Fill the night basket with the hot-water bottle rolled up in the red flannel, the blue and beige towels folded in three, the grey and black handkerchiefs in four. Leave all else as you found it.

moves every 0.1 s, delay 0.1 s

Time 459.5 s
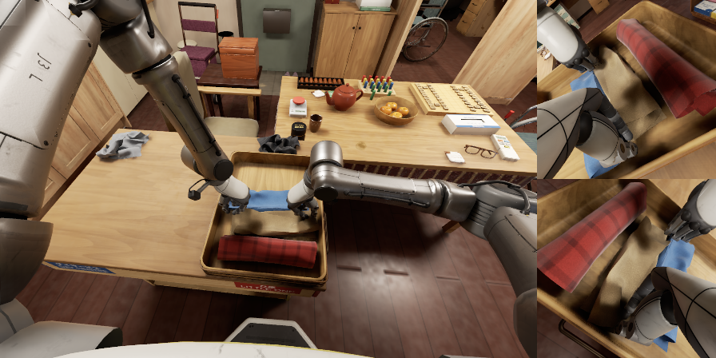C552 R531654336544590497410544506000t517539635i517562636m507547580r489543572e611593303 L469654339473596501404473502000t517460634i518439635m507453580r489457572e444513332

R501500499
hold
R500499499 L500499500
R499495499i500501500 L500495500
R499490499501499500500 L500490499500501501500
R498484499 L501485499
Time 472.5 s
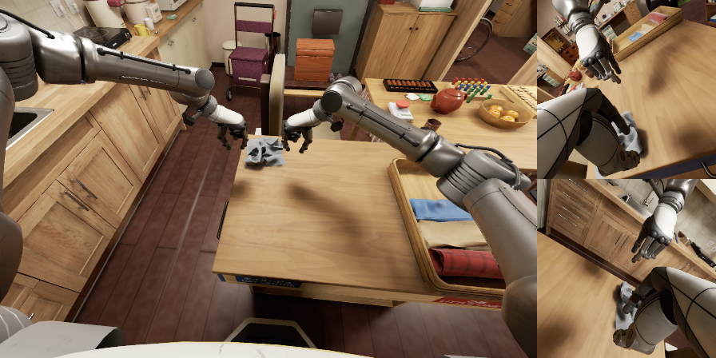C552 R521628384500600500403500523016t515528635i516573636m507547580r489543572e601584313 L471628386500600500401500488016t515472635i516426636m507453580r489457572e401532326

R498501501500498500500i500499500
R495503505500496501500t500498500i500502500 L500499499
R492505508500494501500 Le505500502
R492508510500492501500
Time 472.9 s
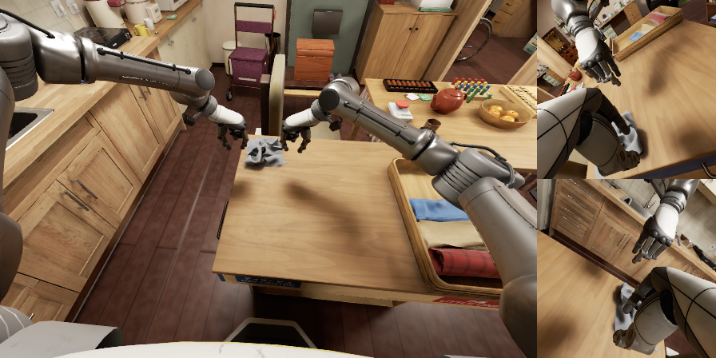C552 R519629386499600500401499517018t515527635i516575636m507547580r489543572e597584315 L471628386500600500401500488016t515472635i516426636m507453580r489457572e401531326

R490510512501490501500
R488512514501489501500
R488515514500490500500
R489516513501491500500
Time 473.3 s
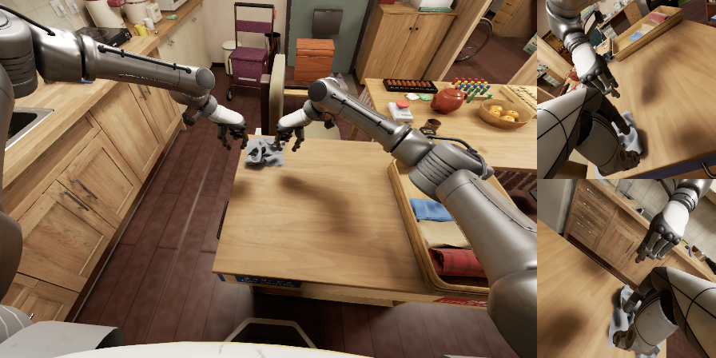C552 R514635392498600499400498502019t515526635i516575636m507547580r489543572e585583320 L471628386500600500401500488016t515472635i516426636m507453580r489457572e402531326

R490518510501491500500
R490518508501492500500
R491519507500494500500
R493518505500495500500
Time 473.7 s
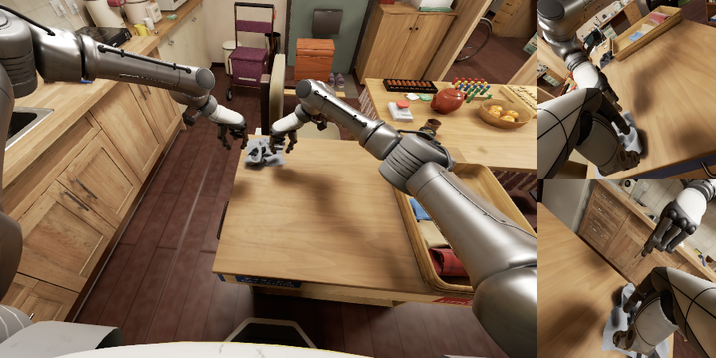C552 R509644397497600499401497490019t515526635i516575636m507547580r489543572e569582324 L471628386500600500401500488016t515472635i516426636m507453580r489457572e402530326

R495516502501496500500
R496513501
R498510500501499500500
R499506498
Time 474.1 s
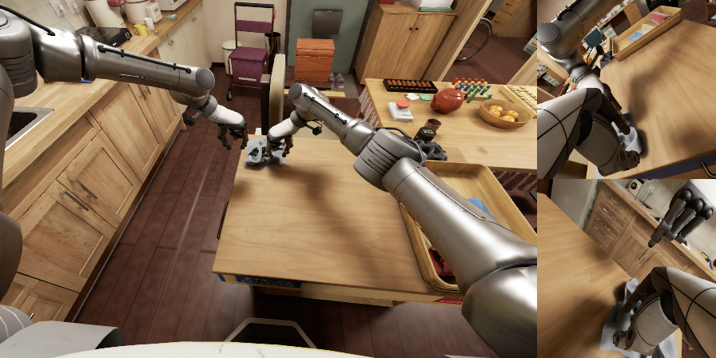C552 R507651399497600499401497485019t515526635i516575636m507547580r489543572e557581325 L471628386500600500401500488016t515472635i516426636m507453580r489457572e402530326

R500502497500499499500
hold
R500497495
hold
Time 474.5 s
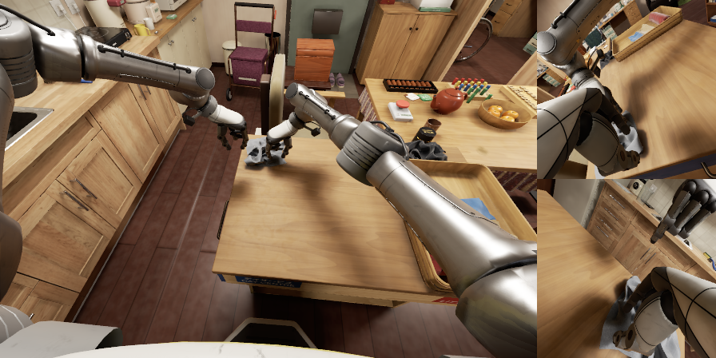C552 R507652399497600499401497484019t515526635i516575636m507547580r489543572e550577325 L471628386500600500401500488016t515472635i516426636m507453580r489457572e402530326

hold
hold
R501498494
R500499493e515505499
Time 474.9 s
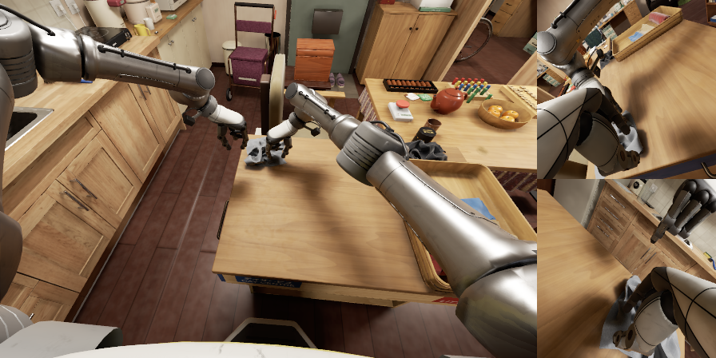C552 R507652399498600499401497484019t515526635i516575636m507547580r489543572e551578325 L471628386500600500401500488016t515472635i516426636m507453580r489457572e402530326

R501500491e519506498
R502501491e512505497
R500501492501500501500e506504498
R499504492e502505498
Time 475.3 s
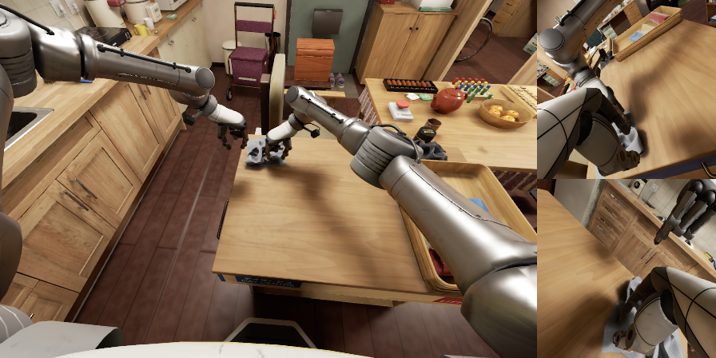C552 R506653397497600500401497484019t515526635i516575636m507547580r489543572e559581325 L471628386500600500401500488016t515472635i516426636m507453580r489457572e402530326

R500504494e495502499
R500504496e488500500
R500504497e485499500
R500503497e485498500
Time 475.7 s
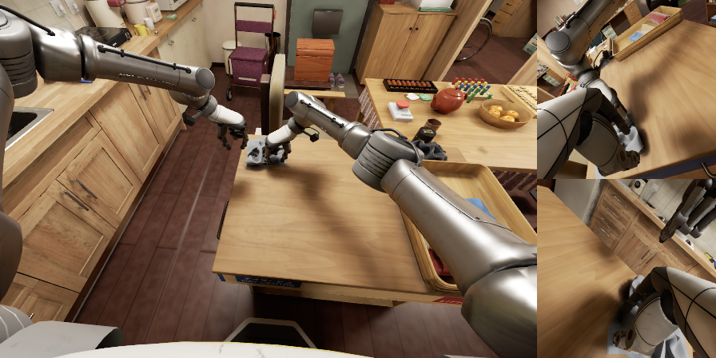C552 R506656397497600500401497484019t515526635i516575636m507547580r489543572e558582324 L471628386500600500401500488016t515472635i516426636m507453580r489457572e402530326

R501501497e486497501
R501500497e486496500
Rt500500499
Ri500500499
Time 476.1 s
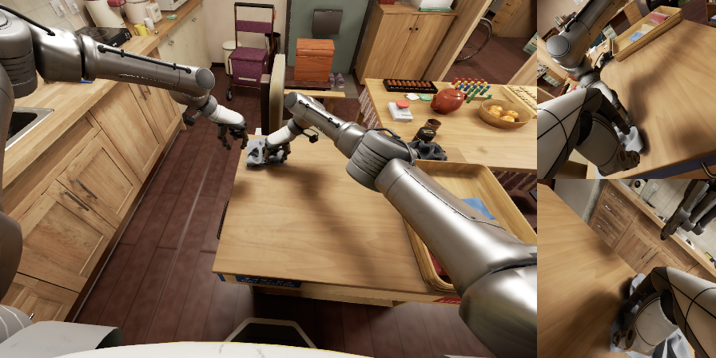C552 R506657397497600500401497484019t515526634i516575636m507547580r489543572e555582325 L471628386500600500401500488016t515472635i516426636m507453580r489457572e402531327

hold
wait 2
Rt500508499i500493499m500500499r500500498
R501499496t501520495i502481495m500500497r500500497
R501500496t503531489i505470489m500500496r500500497
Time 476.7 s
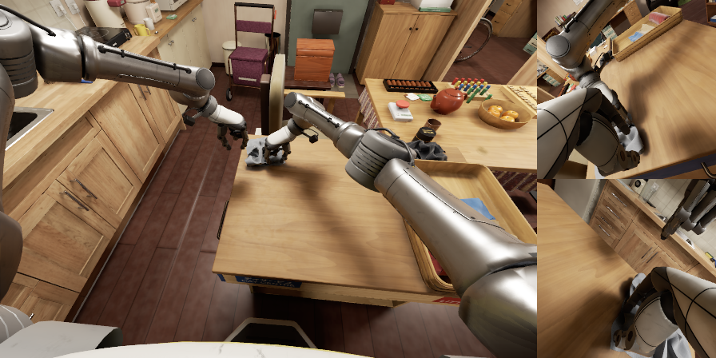C552 R506657397497600500401497484006t516535632i517566633m507547578r489543570e555581324 L471628386500600500401500488016t515472635i516426636m507453580r489457572e402531326

Rt503530487i505471487r500500497
R501500495t502522490i503479490m500500497r500500497
R501501495t502522490m500500497r500500497
R501502495t502524489i503478489m500500497r500501497
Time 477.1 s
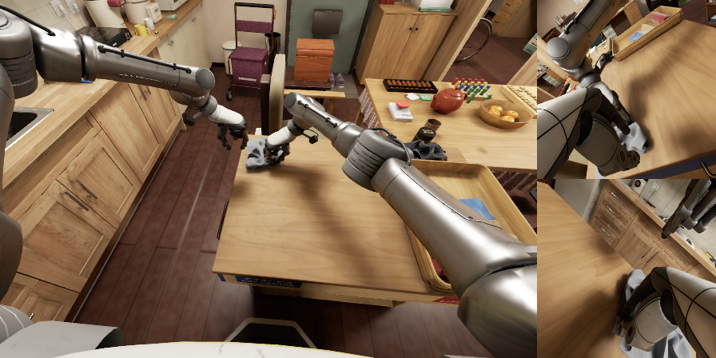C552 R506658398497600500401497484000t518543630i518558631m507547574r489543566e553581325 L471628386500600500401500488016t515472635i516426636m507453580r489457572e402531327

Rt502524489m500500497r500501497
R502501496t502525489m500500497r500501497
R503501496t502525489i504477489m500500497r500501497
Rt502525488i504476488m500500497
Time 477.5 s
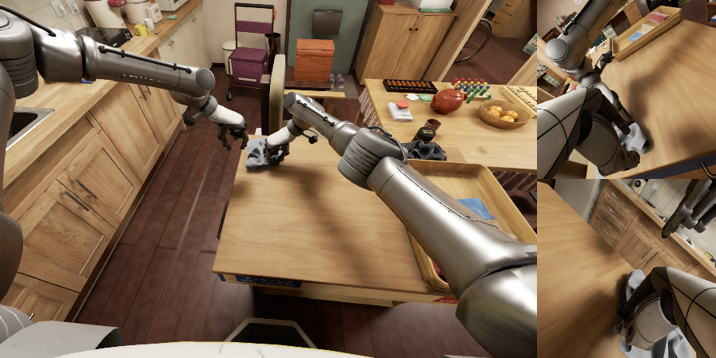C552 R506658398497600500401497484000t518543631i519559632m507547570r489545562e551580325 L471628387500600500401500488016t515472635i516426636m507453580r489457572e402531327

R502501495t502526488i504475488m500501498r500501498
R502500495t503527487i505475487m500501498r500501499
Rt503527487i505474487m500501499
R503501496500501500500t503528487i505473486r500501500
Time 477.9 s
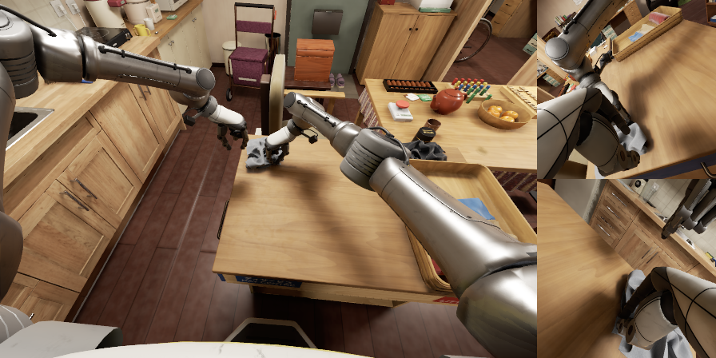C552 R506657398497600500401497484000t518543631i518558632m507548568r489546560e553581325 L471628387500600500401500488016t515472635i516426636m507453580r489457572e402531327

Rt503529486
Rt503529486
Rt503530486i505472485
Rt503530486
Rt503530485
R502501495t503530485i505471484
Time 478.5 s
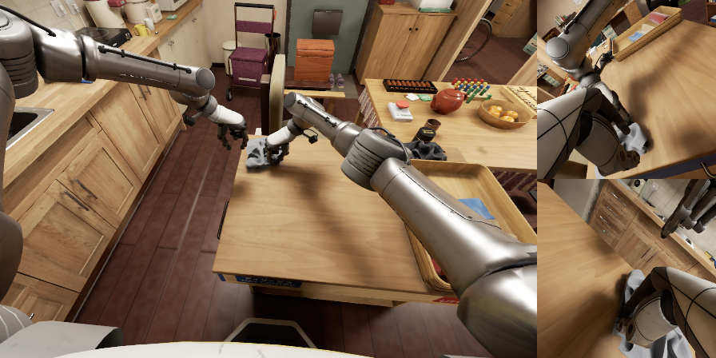C552 R506657398497600500401497485000t518543632i519558633m507549568r489547560e553581325 L471628387500600500401500488016t515472635i516426636m507453580r489457572e402531327

Rt503530485
Rt503530485
Rt503530485
Rt503530485
Rt503530485
Rt503530485
Rt503530485
Rt503530485
R503500495t503530485
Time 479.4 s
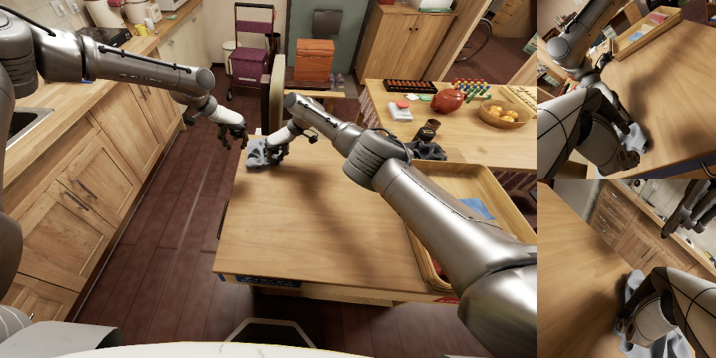C552 R506657398497600500401497485000t518543632i519558633m507549568r489547560e554581325 L471628387500600500401500488016t515472635i516426636m507453580r489457572e402531327

R504497495t503530485
R505495495500501499500t503531485
R508492494500502498500t503531485i505470484
R510490492500503498500t504531484
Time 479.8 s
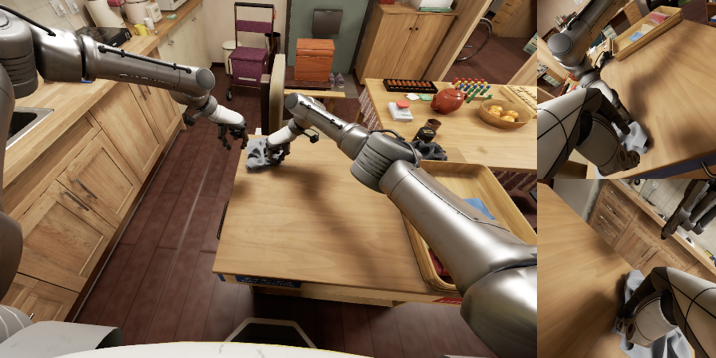C552 R507656396499600500401499486000t517543633i519558634m507549568r489547560e562583324 L471628386500600500401500488016t515472635i516426636m507453580r489457572e402531326

R514492490500504499500t504532484i506469483
R517495489500505500500t504533484
R519498489500505501500t504533483
R519498489500505500500t504533483i506469482
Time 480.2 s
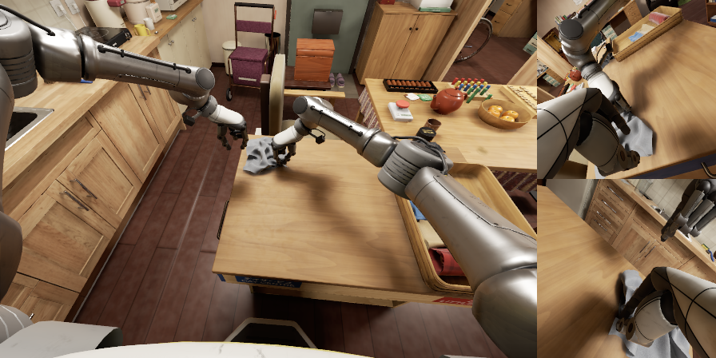C552 R514654393500600500400500493000t517543633i518558634m507549568r489547560e577586321 L471628386500600500401500488016t515472635i516426636m507453580r489457572e402531326

R518498488499505500500t504534483
R517499487499505501500t504534483e524502492
R517499488500505501500t504534483
R518499488500504500500t504534483i506468482
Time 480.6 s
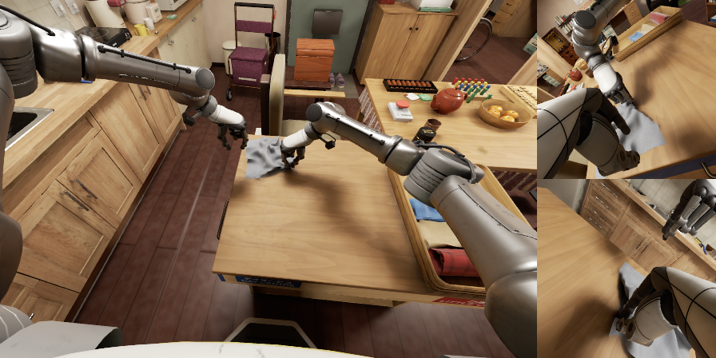C552 R522654388500600500400500501000t517543633i518558634m507549568r489547560e590588317 L471628386500600500401500488016t515472635i516426636m507453580r489457572e402531326

R516499488500504500500t504534483
R515499488500504500500t504534483
R513499490500503500500t504534482
R511499492500503500500t504535482i506467481
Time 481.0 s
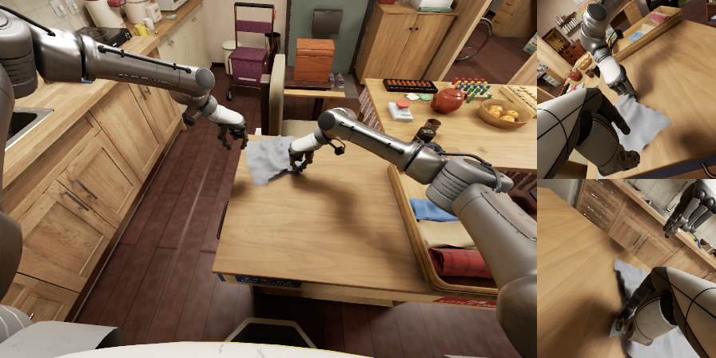C552 R528653384500600500400500507000t517543633i518558634m507549568r489547560e599589312 L471628386500600500401500488016t515472635i516426636m507453580r489457572e402531326

R507500493t504535482
R506499495500501500500t504535482
R503499497t504535482
Rt504535482
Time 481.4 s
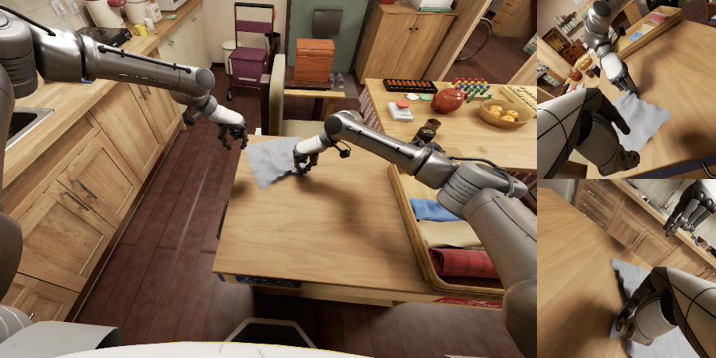C552 R531654382500600500400500509000t517543634i518557635m507549568r489547560e602589310 L471628386500600500401500488016t515472635i516426636m507453580r489457572e402531326

Rt504535482
Rt504535482
R500499498t504535482
R501499496t504535482 L503501496
R503499494500501500500t504535482 L507503494501501500500
R505499492t504535482 L511505492501502500500
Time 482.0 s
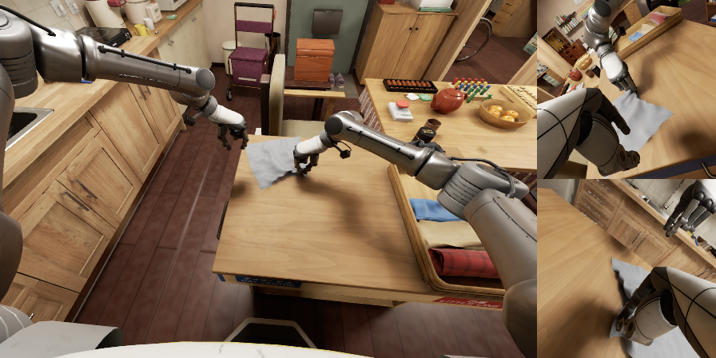C552 R531654382500600500400500509000t517543634i518557635m507549568r489547560e604589310 L472629386500600500401500488016t515472635i516426636m507453580r489457572e402531327

R506500490t504535482 L513506490500502500500
R506500488t504535482 L515509487500502499500
R508500487t504535482 L517510486500502499500
R508500486499501500500t504535482 L518510485500503500500
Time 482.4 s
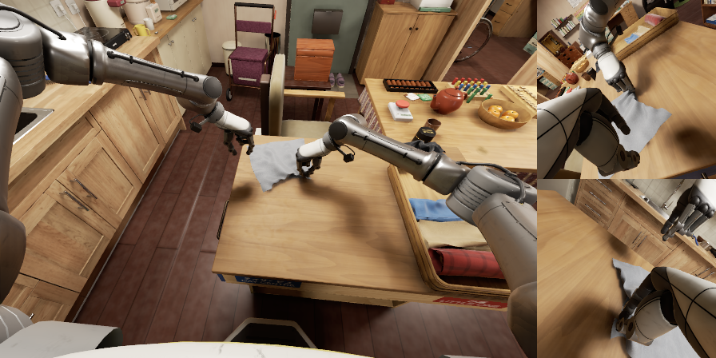C552 R533654378500600500400500510000t517543634i518557635m507549568r489547560e608590306 L477632382501600500400501491016t515472635i516426636m507453580r489457572e405532328

R508500485t504535482 L519510485500503500500
R508500485500501500500t504535482 L519511485501503499500e513506506
R508500485t504535482 L519511485501503499500e514506506
R508500486t504535482 L518510486500502499500e514507506
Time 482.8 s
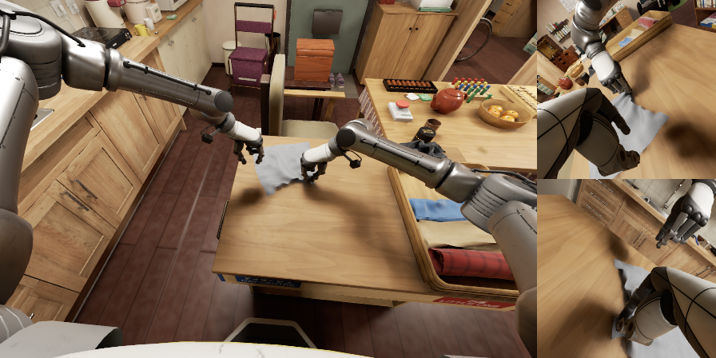C552 R537654372500600500401500511000t517543634i518557635m507549568r489547560e614590302 L486637376501600500400501496016t515472635i516426636m507453580r489457572e410533331

R507500486500501501500t504535482 L518510485500502499500
R507500486t504535482 L517510485500503499500
R506499487t504535482 L517510487
R506499489t504535482 L514508489500502500500
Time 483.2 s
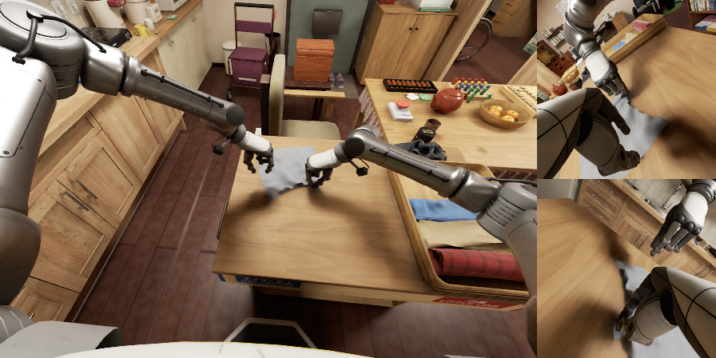C552 R540655366499600500401499512000t517543634i518557635m507549568r489547560e619591297 L493642370502600500400502499016t515472635i516426636m507453580r489457572e416535333

R505500491499501500500t504535482 L511506490501502500500
R503500493t504535482 L508505492
R502499495t504535482 L506503494500501499500
Rt504535482 L503501497
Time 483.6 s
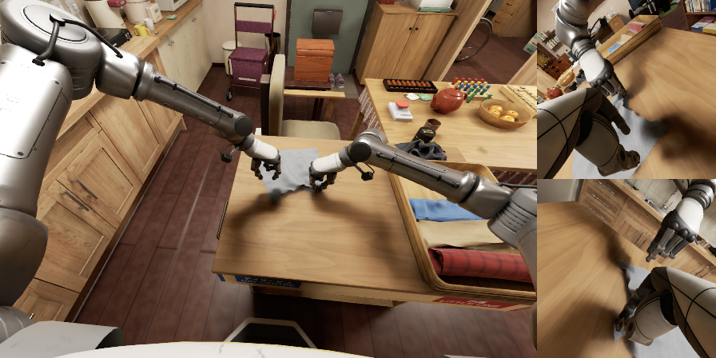C552 R542655363499600499401500513000t517543634i518557635m507549568r489547560e621591295 L498645367502600501400502502016t515472635i516426636m507453580r489457572e419535334

R499499498t504535482 L500500498
Rt504535482
Rt504535482
Rt504535482
Rt504535482
Rt504535482 L499499499
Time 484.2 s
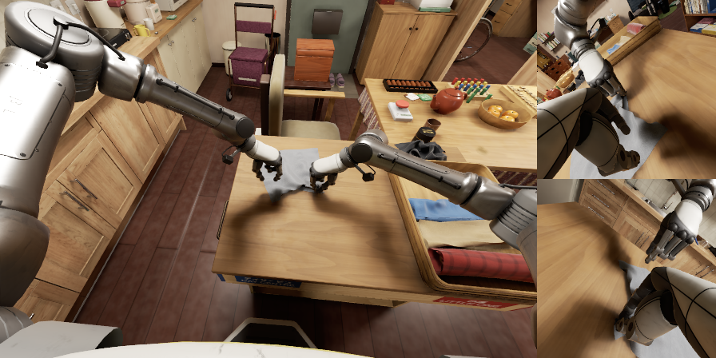C552 R542655362499600499401500513000t517543634i518557635m507549568r489547560e622591295 L499645366503600500400503502016t515472635i516426636m507453580r489457572e419536334

R498499499t504535482
Rt504535482 L499499499
Rt504535482
Rt504535482
Rt504535482
Rt503531485i505471484m500500501r500499501
Rt501514494i502488494m500501504r500498504
Rt498492500i498509500m500499509r500499506
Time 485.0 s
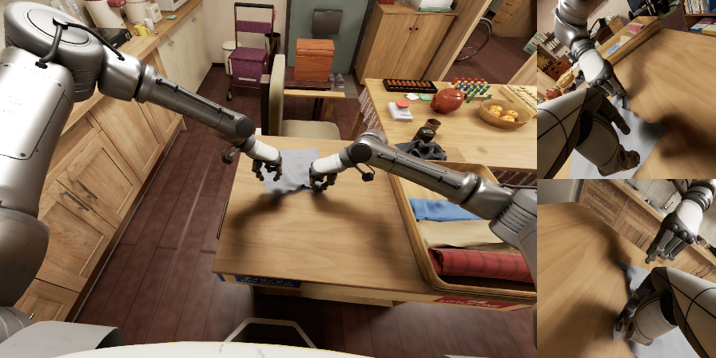C552 R542655362499600499401500513000t517543634i519557635m507549568r489546561e622591295 L499645366503600500400503502016t515472635i516426636m507453580r489457572e419536334

Rt497484501i497517501m500498510r500498508
Rt497481501i497519501r500498507
Rt498489501i499511501m500499503
Rt500497500i500503500m499500502
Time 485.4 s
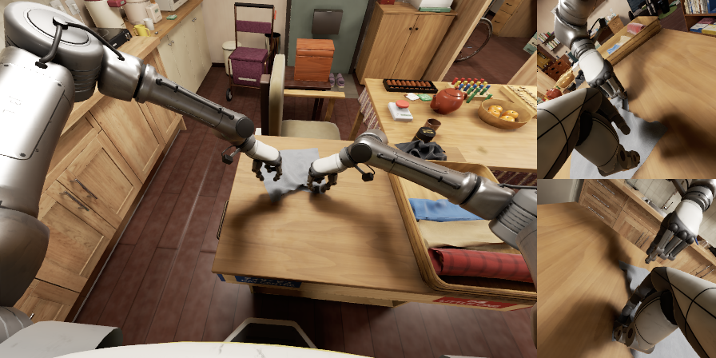C552 R542655362499600499401500513018t515527634i516575635m507547579r489543570e622591295 L499645366503600500400503502016t515472635i516426636m507453580r489457572e419536334

Rt500501500i500499500
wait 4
R500497499501500499500
R501494499
R502491499
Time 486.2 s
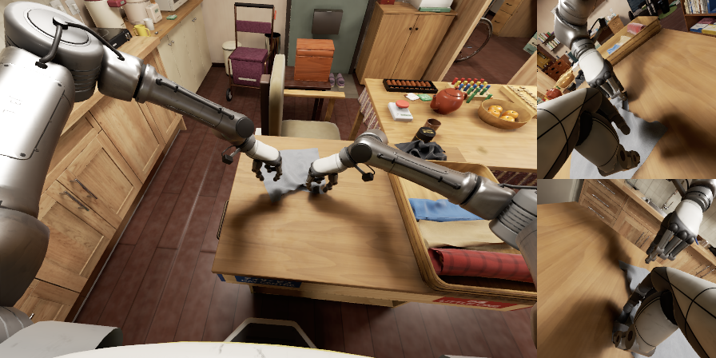C552 R542654362500600500401500513018t515526634i516575635m506547580r489543571e622590295 L499645366503600500400503502016t515472635i516426636m507453580r489457572e419536334

R504489499501499500500
R506487497
R507485496500499500500e506489500
R507486495500498501500
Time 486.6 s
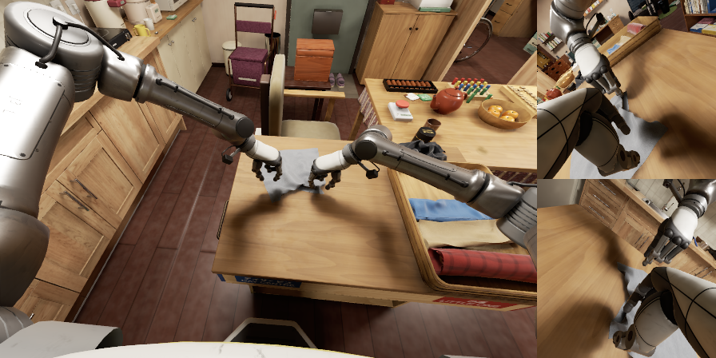C552 R544650362500600501401500512018t515526634i516575635m506547580r489543571e625587294 L499645366503600500400503502016t515472635i516426636m507453580r489457572e419536334

R507489495
R505492495500499501500
R504494496500499501500
R503496497500499501500
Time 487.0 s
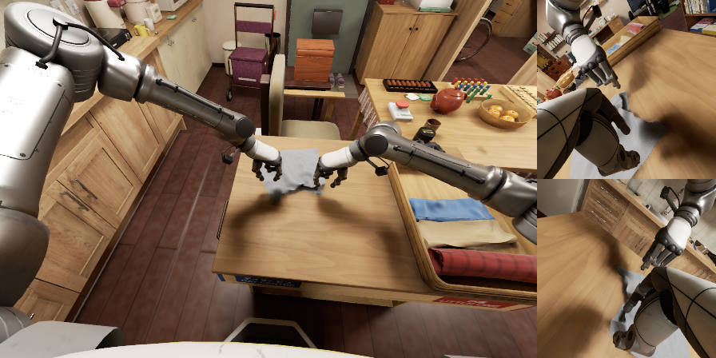C552 R547646360498600501400498510018t515526634i516575635m506547580r489543571e628584292 L499646366503600500400503502016t515472635i516426636m507453580r489457572e419536334

hold
hold
hold
R498499499 L500499497
R497499499500500501500 L502499496500499499500
